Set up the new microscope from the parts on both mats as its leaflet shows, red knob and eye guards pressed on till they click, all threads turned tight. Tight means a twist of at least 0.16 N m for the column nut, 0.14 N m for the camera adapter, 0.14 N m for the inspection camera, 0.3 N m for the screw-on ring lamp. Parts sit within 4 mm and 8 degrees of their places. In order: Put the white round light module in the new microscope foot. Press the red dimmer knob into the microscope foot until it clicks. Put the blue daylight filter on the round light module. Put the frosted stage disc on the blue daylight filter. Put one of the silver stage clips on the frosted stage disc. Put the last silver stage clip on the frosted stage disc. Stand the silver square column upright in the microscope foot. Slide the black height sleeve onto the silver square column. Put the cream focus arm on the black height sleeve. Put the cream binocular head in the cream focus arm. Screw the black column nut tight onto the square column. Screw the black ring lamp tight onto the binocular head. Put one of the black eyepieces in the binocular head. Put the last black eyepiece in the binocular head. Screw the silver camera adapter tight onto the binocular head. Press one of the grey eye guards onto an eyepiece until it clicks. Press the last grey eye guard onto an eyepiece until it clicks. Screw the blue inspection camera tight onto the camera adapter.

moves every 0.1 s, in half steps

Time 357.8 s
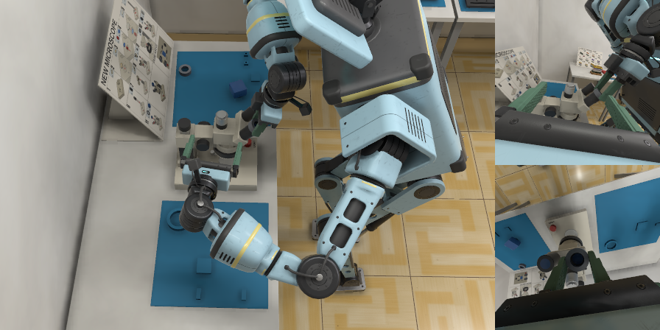C556 R504831502468595504496503400039e505755571 L481818480519508598598500481109e538827394

R487516502
hold
hold
R494506502
R498500501500500500510
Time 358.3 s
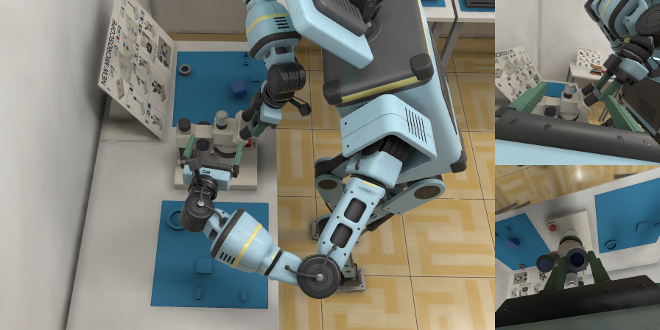C556 R504831502468595504496503400039e505755571 L481818480519508598598500481109e538827394

R499500503500500500509
hold
hold
hold
hold
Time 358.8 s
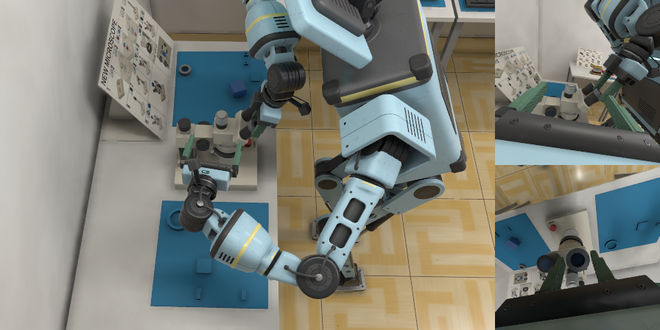C556 R504831502468595504496503400048e505755571 L481818480519508598598500481109e538827394

hold
R511488498
R521472498
R528454510501500497500
R531444525501500494506e511468531
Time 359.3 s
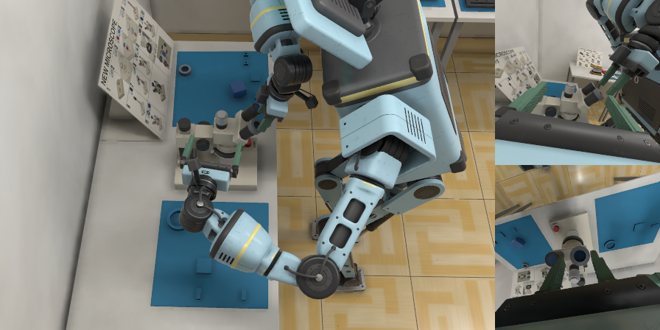C556 R509824503469595504496503400048e507752572 L481818480519508598598500481109e538827394

R513456554500500490500e502478564
R484478579499500484500e489502597
R459502593498500482500
R447520599499500481500
R440530597500500483500
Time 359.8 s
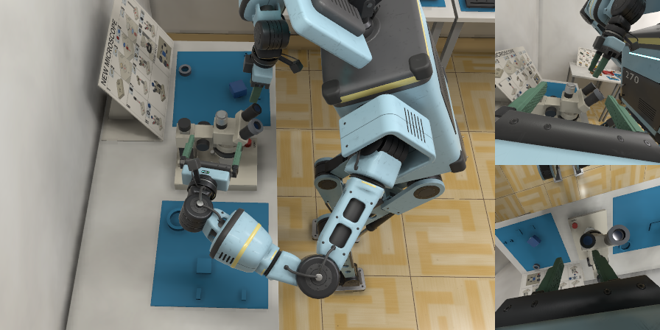C556 R501822527483599502497502400054e505754598 L481818480519508598598500481109e538827394

R438536590500500483500
R437540589502500484500e506544590
R437544589500500486500
R436544584500500486500
R435548583500500486500
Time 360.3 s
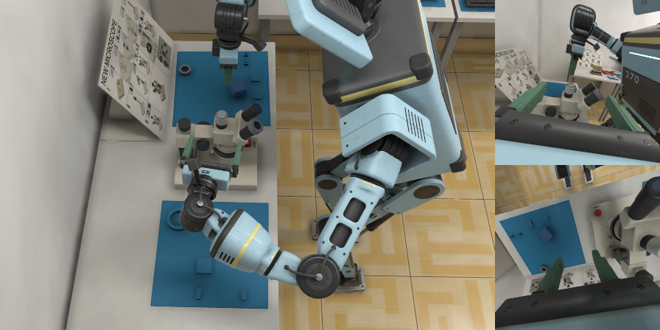C556 R485834551499600502497502400054e507768622 L481818480519508598598500481109e538827394

R434550584500500486500
R435552583500500486500e511538538
R437554582501500487500
R436554580501500487500
R435556578501500487500
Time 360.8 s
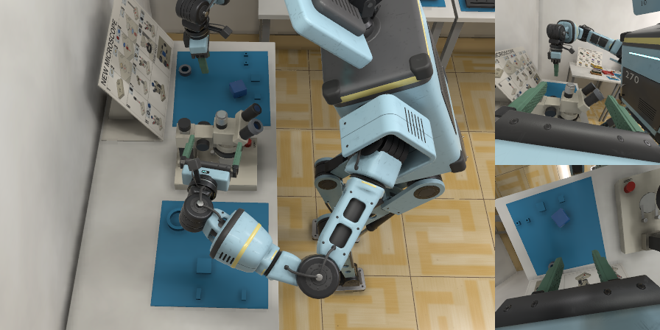C556 R467849575513599501498501400054e509780632 L481818480519508598598500481109e538827394

R436560577499500488500
R438562576499500488500
R440564575501500487500
R444566570501498487500
R448568567500498490500
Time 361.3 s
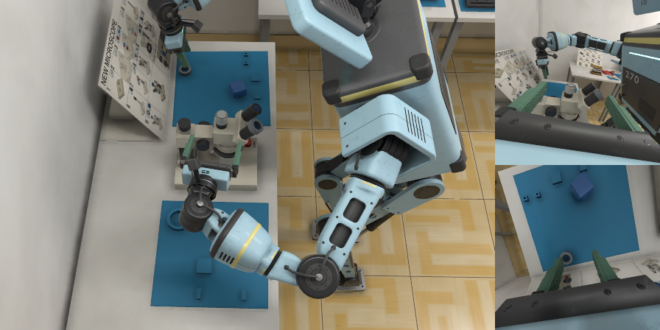C556 R450869598527596500498500400054e504796626 L481818480519508598598500481109e538827394

R456570559502500492500
R463570549500500493500
R478560532499500496500
R493544514
R501526504
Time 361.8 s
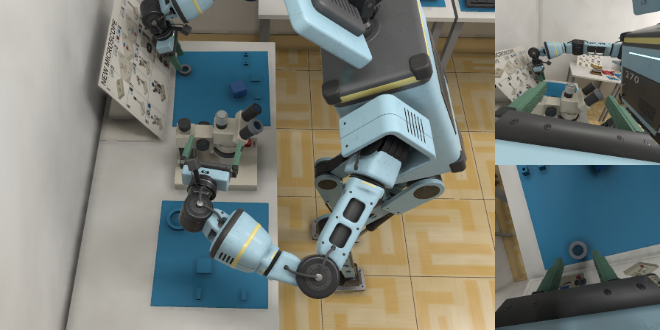C556 R446882606531595499498500400054e501806617 L481818480519508598598500481109e538827394

hold
R499502498502500499500
hold
hold
hold
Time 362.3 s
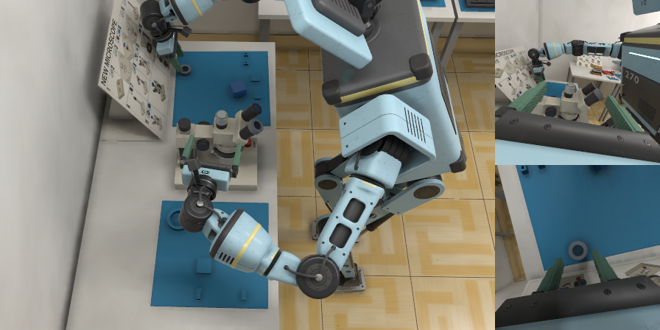C556 R446883606532595500498501400054e501807616 L481818480519508598598500481109e538827394

R502508499
R506518498
R511532498
R512538499499500503500
R511532498
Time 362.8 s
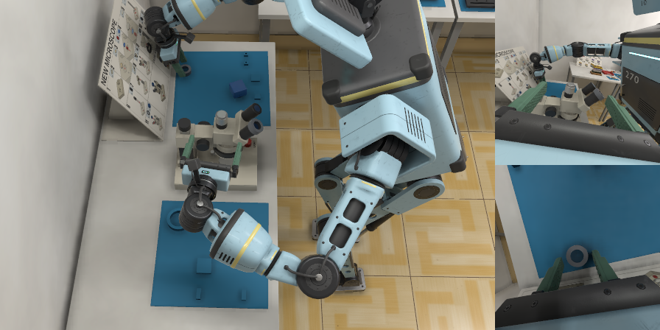C556 R448890606531595500498501400054e502810617 L481818480519508598598500481109e538827394

R507520500
R503510501
hold
hold
R500500500500500500460
R500500500500500500460
